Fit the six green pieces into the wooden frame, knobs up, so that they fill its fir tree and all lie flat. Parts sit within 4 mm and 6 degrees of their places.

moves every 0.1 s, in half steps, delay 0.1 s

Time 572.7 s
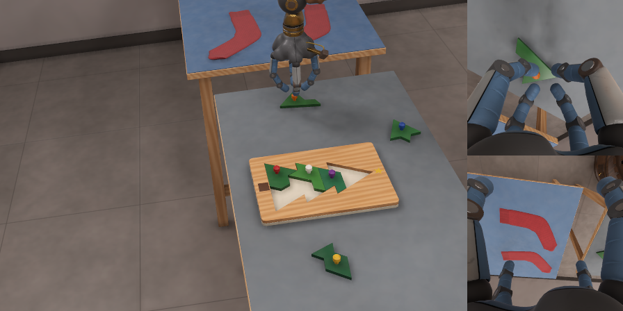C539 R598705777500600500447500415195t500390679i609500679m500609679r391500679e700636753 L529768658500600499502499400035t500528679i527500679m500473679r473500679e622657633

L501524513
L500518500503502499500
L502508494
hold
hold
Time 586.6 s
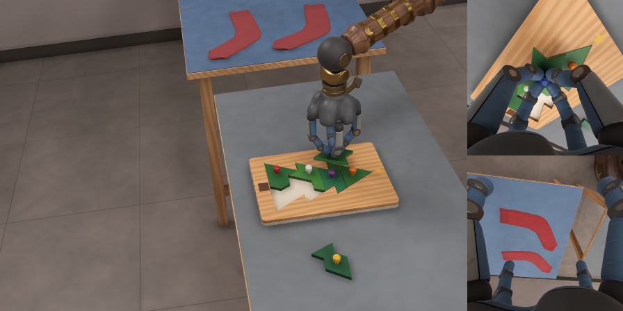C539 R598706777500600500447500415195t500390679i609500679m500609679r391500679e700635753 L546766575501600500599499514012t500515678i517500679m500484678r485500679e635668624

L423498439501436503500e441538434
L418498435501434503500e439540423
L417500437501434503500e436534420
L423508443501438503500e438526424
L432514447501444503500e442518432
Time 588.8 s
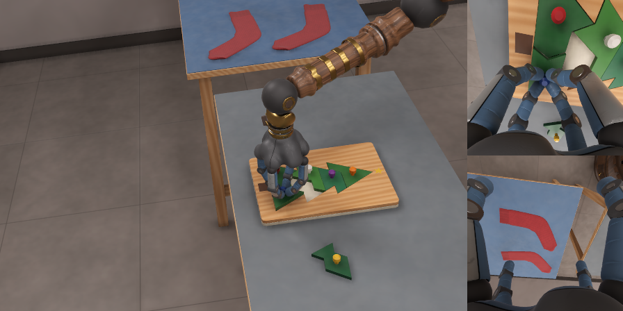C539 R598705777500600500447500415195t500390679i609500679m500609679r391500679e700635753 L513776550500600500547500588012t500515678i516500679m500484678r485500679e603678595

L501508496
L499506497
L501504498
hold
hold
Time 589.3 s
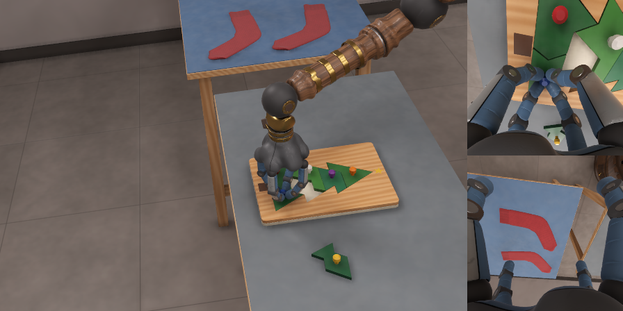C539 R598705777500600500447500415195t500390679i609500679m500609679r391500679e700635753 L513778550500600500547500588012t500515678i516500678m500484678r485500679e603678594

Lt500490494i484500491m500516491r516500491
Lt500497499i495500498m500505498r505500498
Lt500501500i501500500m500499500r499500500
Lt500501500i501500500m500499500r499500500
L501502498t500502499i502500499m500498499r498500499
Lt500502499i502500499m500498499r498500499
Lt500505500i505500500m500496500r494500500
Lm500496500
Li503500501
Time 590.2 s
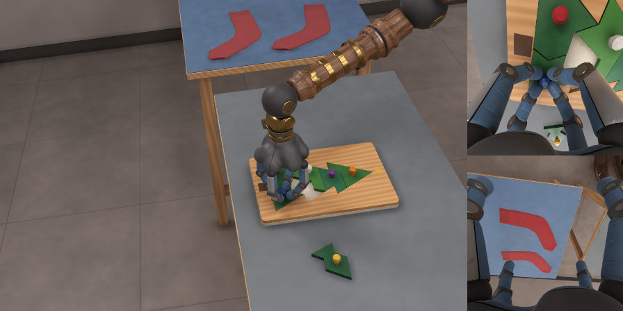C539 R598705777500600500447500415195t500390679i609500679m500609679r391500679e700635753 L513779550500600500547500588020t500519678i520500678m500480678r481500679e603679594

Lr499500500
hold
Lm500500501
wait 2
L501486498t500504500i503500500m500497500r497500500
L502470497t500505501i504500500m500496500r496500500
L506456487500498500500r496500500
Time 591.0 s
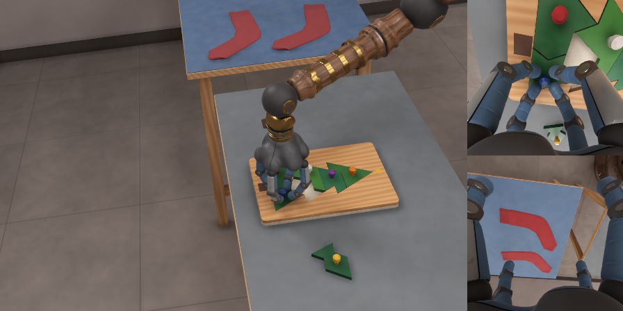C539 R598705777500600500447500415195t500390679i609500679m500609679r391500679e700635753 L513777550500600500547500588027t500523679i523500679m500477679r477500679e603678594

L513450473501494498500t500502500
L524460451501488498500
L534476429500482500500e494500494
L542490413500476500500
L547498402501474498500
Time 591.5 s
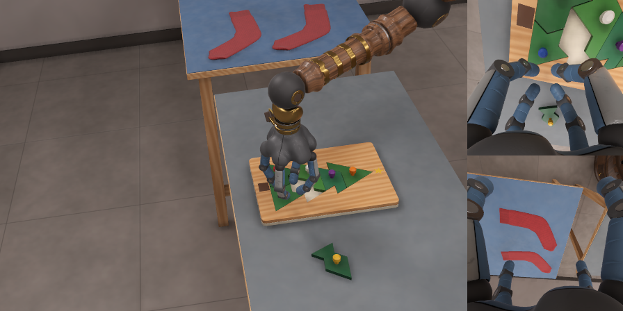C539 R598705777500600500447500415195t500390679i609500679m500609679r391500679e700635753 L517767543500600500541500591034t500527679i527500679m500473679r473500679e605679595

L550502397501474498500
L550500397500472500500
L551500399500472500500
L549500403498474499500
L544508409498476499500
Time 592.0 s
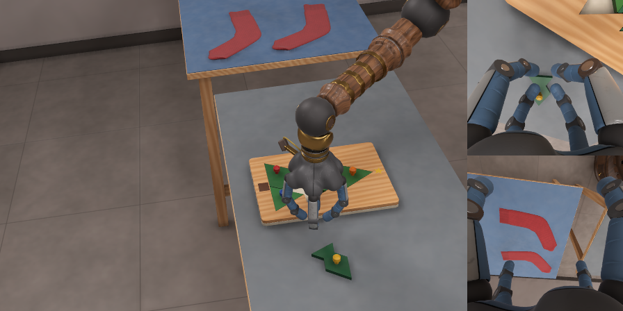C539 R598705777500600500447500415195t500390679i609500679m500609679r391500679e700635753 L531766513500600501514499599035t500527679i527500679m500473679r473500679e602681587

L538516422500480500500
L527524446500486500500
L517528468499490502500
L508524484
L503518495
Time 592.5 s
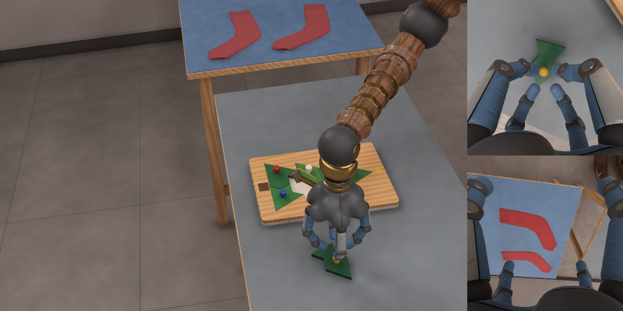C539 R598705777500600500447500415195t500390679i609500679m500609679r391500679e700635753 L540772495500600501497499600035t500527679i527500679m500473679r473500679e599682578

hold
hold
hold
L501514498t500495500i495500500m500506500r505500500
L501528498
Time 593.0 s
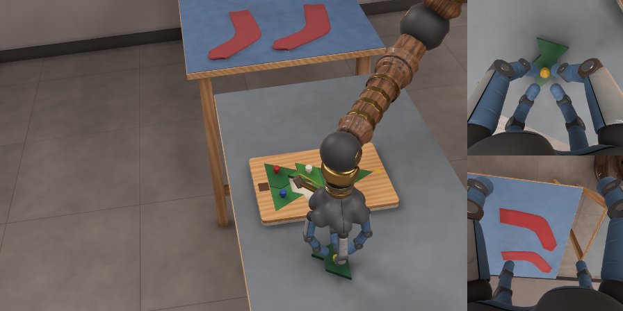C539 R598705777500600500447500415195t500390679i609500679m500609679r391500679e700635753 L540774495499600500497500600035t500527679i527500679m500473679r473500679e600683577

L501530498t500495500i494500500m500506500r506500500
L501522498500500500500t500495500i494500499m500506499r506500499
L501512498t500495500i494500499m500506499r506500499
Lt500495500i495500500m500506500r505500500
Lt500495500i495500500m500505500r505500500
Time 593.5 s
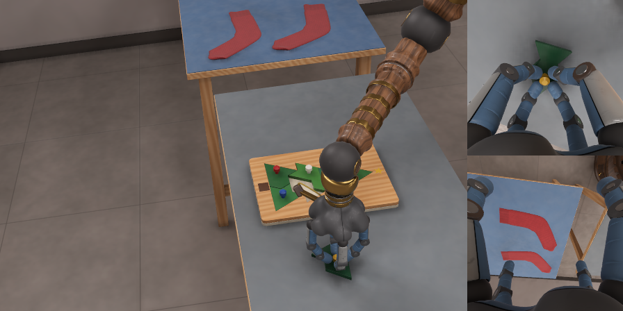C539 R598705777500600500447500415195t500390679i609500679m500609679r391500679e700635753 L540780494500600500497500600018t500519679i519500679m500481679r481500679e600683575

Lt500500499i501500500m501500500r502500500
Lt500494496i491500495m500509494r508500495
Lt500488492i483500489m500518488r516500489
Lt500484491i476500485m500524485r522500486
Lm500522486r521500487
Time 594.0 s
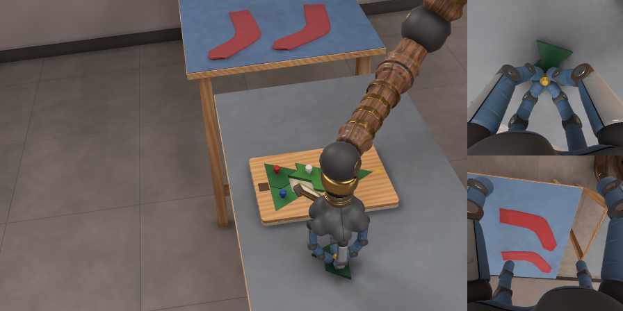C539 R598705777500600500447500415195t500390679i609500679m500609679r391500679e700635753 L540780494500600500497500600013t500517678i517500678m500484678r484500678e600683575

L501498498
L501484498
L500466500500502500500
L500450507500510500500e499496519
L499444516500524500500e508500520
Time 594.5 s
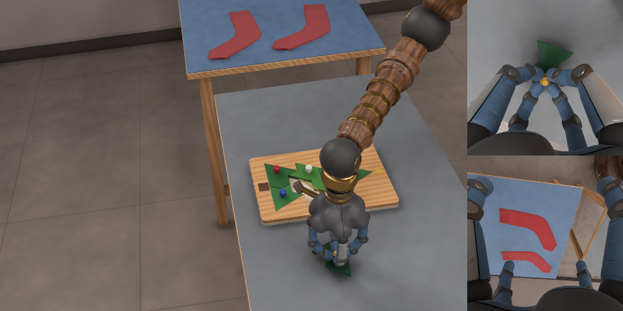C539 R598705777500600500447500415195t500390679i609500679m500609679r391500679e700635753 L540778494500600500497500600012t500516678i516500678m500485678r485500678e600683576

L494456534500546500500
L491472549501566498500
L489486560501582498500
L486496568501594498500
L485502572503598499500
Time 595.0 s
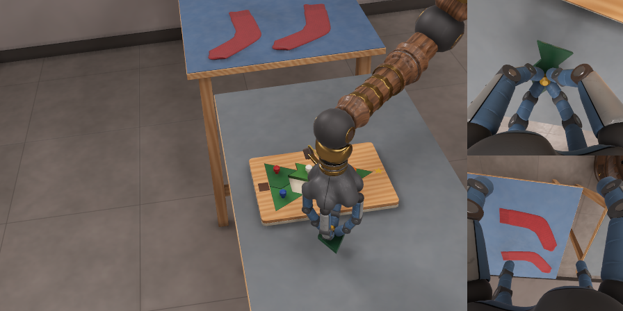C539 R598705777500600500447500415195t500390679i609500679m500609679r391500679e700635753 L537766506500600499546501589012t500516678i516500678m500485678r485500678e611687579

L485502572503600499500
L485502572502600501500
L485502572502598501500
L486500570503598499500
L488500571503598499500
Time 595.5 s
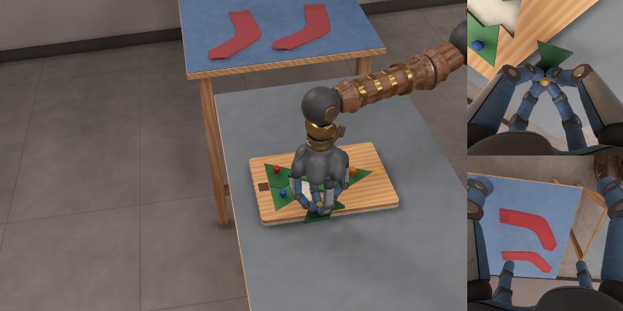C539 R598705777500600500447500415195t500390679i609500679m500609679r391500679e700635753 L533766526499600499599501514012t500516678i516500678m500485678r485500678e628692570

L488502571503598499500
L486500570503596499500
L489500560500584500500
L492500548502570501500
L494500544503564499500
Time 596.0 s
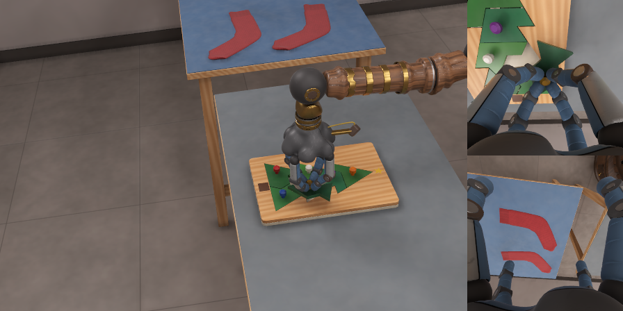C539 R598705777500600500447500415195t500390679i609500679m500609679r391500679e700635753 L528766545500600499572499431012t500516678i516500678m500485678r485500678e632694558

L493506546503566499500
L493516546503568499500r520501488
L494522537503554499500e474490446
L496528524502532501500
L498526511503514502500
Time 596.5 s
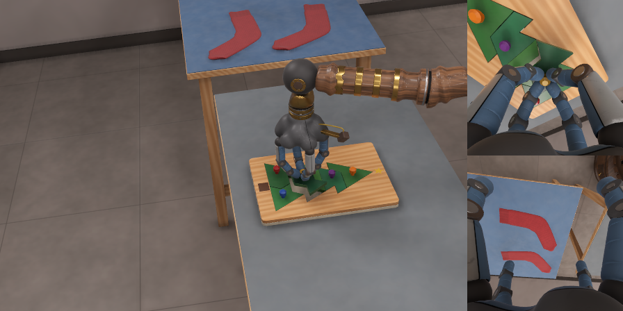C539 R598705777500600500447500415195t500390679i609500679m500609679r391500679e700635753 L526769558500600499523499403012t500516678i516500678m500485678r485500678e627692536

L502518501502504501500
L502508497
hold
L503500495502500501500
hold
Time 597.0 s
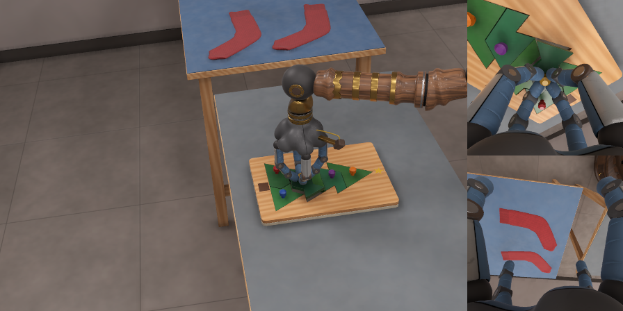C539 R598705777500600500447500415195t500390679i609500679m500609679r391500679e700635753 L525774560500600500513500401012t500516678i516500678m500485678r485500678e626692535

hold
L503498499
hold
hold
L504498498
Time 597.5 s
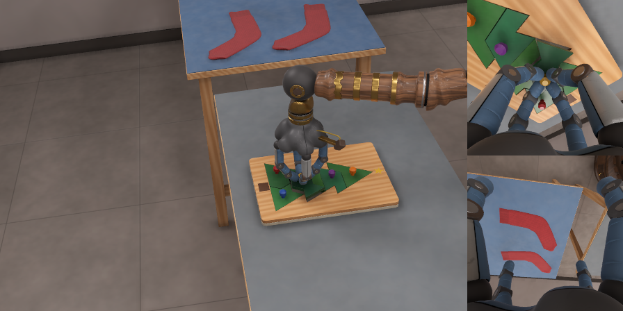C539 R598705777500600500447500415195t500390679i609500679m500609679r391500679e700635753 L525774560500600500513500401012t500516678i516500678m500485678r485500678e627692535

hold
L504498498
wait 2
L504500498500498500500
L504502498498494499500
L502504497498494499500
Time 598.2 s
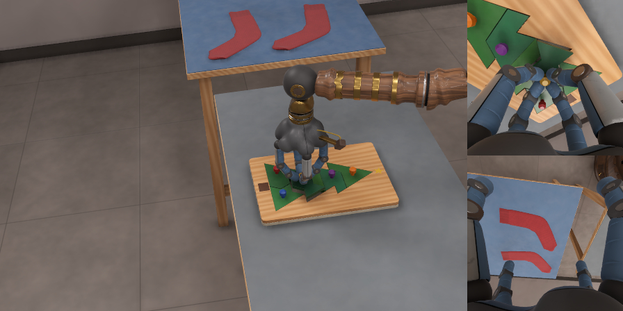C539 R598705777500600500447500415195t500390679i609500679m500609679r391500679e700635753 L526774560500600500514500401012t500516678i516500678m500485678r485500678e627692536

L501506498498496499500
L502510497
L502510497
L502510497
L504508498
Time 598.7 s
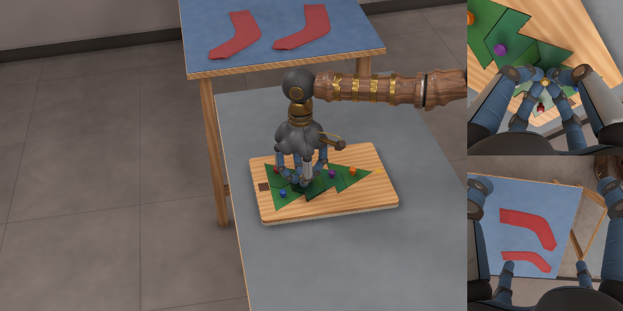C539 R598705777500600500447500415195t500390679i609500679m500609679r391500679e700635753 L526776560501600499517499401012t500516678i516500678m500485678r485500678e626692535

L504508498
L501508498
Lt501486492i477499485m499521487r520502488
hold
hold
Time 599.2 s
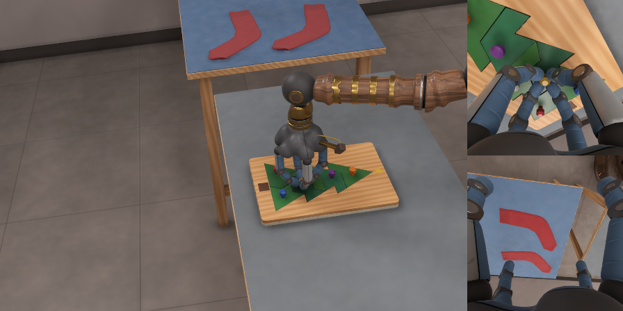C539 R598705777500600500447500415195t500390679i609500679m500609679r391500679e700635753 L526778560501600499517499401012t500516678i516500678m500485678r485500678e625692535

hold
hold
L504502498
hold
hold
L502498497
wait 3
L504500498t501491495i485500491m500514492r513501492
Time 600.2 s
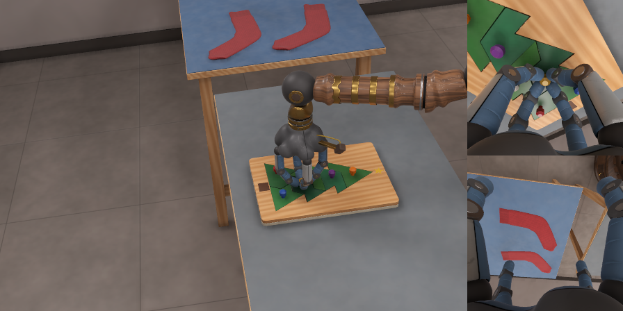C539 R598705777500600500447500415195t500390679i609500679m500609679r391500679e700636753 L526778560501600499517499401012t500516678i516500678m500485678r484500678e625692535

Lt500498499i496500498m500504498r503500498
Lt500501500i501500500m500499500r499500500
Lt500501500i501500500m500499500r499500500
Lt500502500i502500500m500498500r499500500
Lt500502500i502500500m500498500r498500500
Lt500503499i503500499m500497499r497500499
Lt500502500i502500500
Li502500500m500497500r498500500
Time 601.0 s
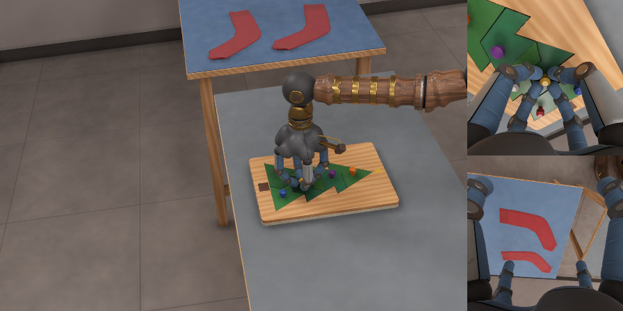C539 R598705777500600500447500415195t500390679i609500679m500609679r391500679e700635753 L526778560501600499517499401020t500520678i520500678m500481678r481500678e625692535

Lt500501501i502500501r498500501
Lm500498501
L501500498t500501500r498500501
Lt500501500
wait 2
L504486498t500504500i505500500m500495500r496500500
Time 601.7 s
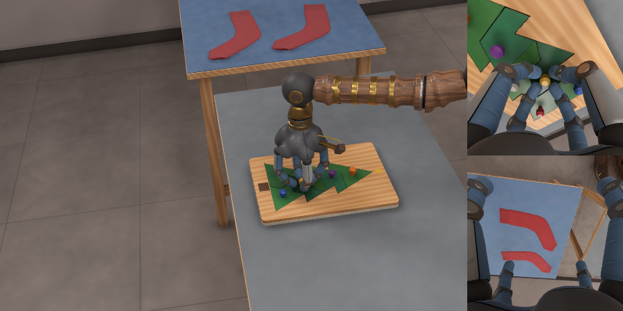C539 R598705777500600500447500415195t500390679i609500679m500609679r391500679e700635753 L526778560501600499517499401025t500522679i522500678m500478678r478500678e625692534

L502470497t500510500i511500500m500490500r490500500
L494450491t500515500i516500500m500485500r485500500
L482440480t500517501i518500501m500482501r482500501
L460440466t500513501i514500501m500485501r485500501
L441444451t500508500r491500500e432470437
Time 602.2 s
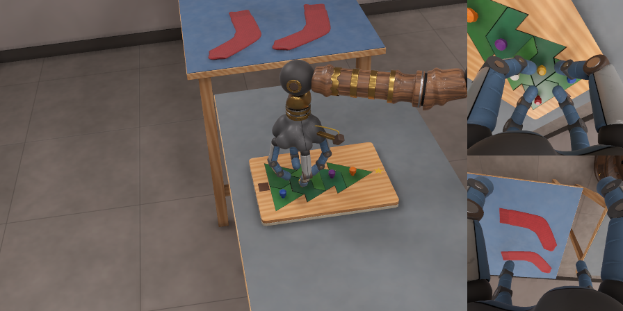C539 R598705777500600500447500415195t500390679i609500679m500609679r391500679e700635753 L524769558500600499517499401053t500537679i536500678m500464679r464500679e624691531

L423450439503500499500e417462434
L412452434e410454437
L410452430e411448442
L413452432e415444447
L422456440e422438445
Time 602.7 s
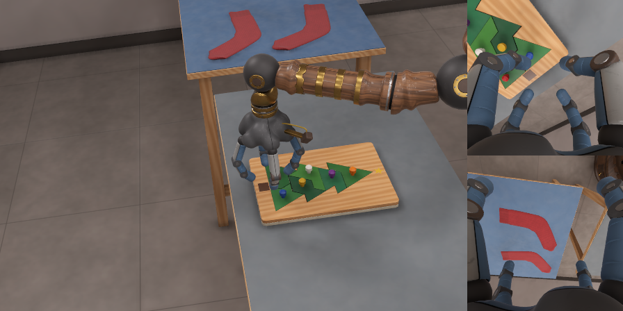C539 R598705777500600500447500415195t500390679i609500679m500609679r391500679e700635753 L502755542501600499517499401070t500545679i544500679m500455679r455500679e602680515

L434462448502500504500e434442455
L456474461
L475484476
L491492492
L498494496
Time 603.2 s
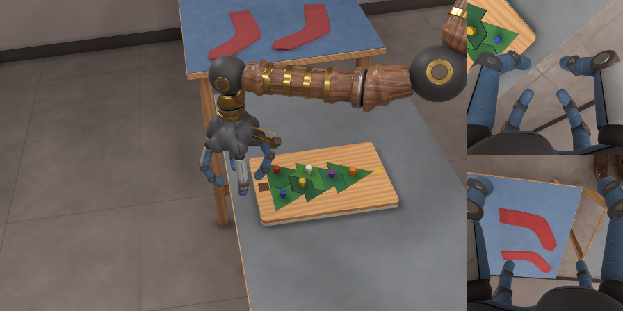C539 R598705777500600500447500415195t500390679i609500679m500609679r391500679e700635753 L486747530500600500517500401071t500545679i544500679m500455679r455500679e588668505

hold
hold
hold
hold
hold
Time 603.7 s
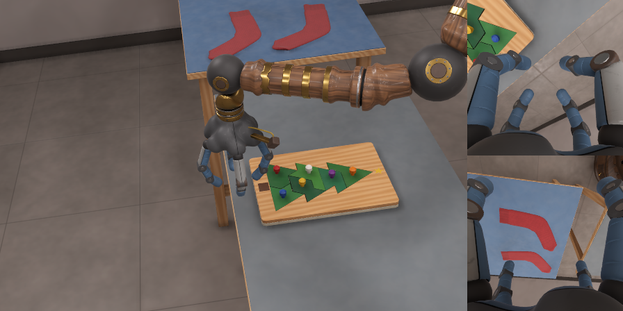C539 R598705777500600500447500415195t500390679i609500679m500609679r391500679e700635753 L485746530500600500517500401071t500545679i544500679m500455679r455500679e587668505

hold
hold
hold
hold
hold
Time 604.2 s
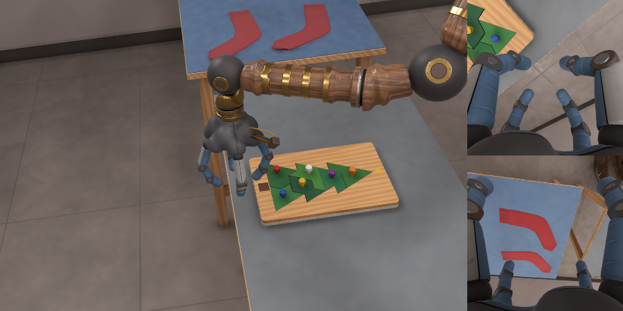C539 R598705777500600500447500415195t500390679i609500679m500609679r391500679e700635753 L485746530500600500517500401071t500545679i544500679m500455679r455500679e587668505

done
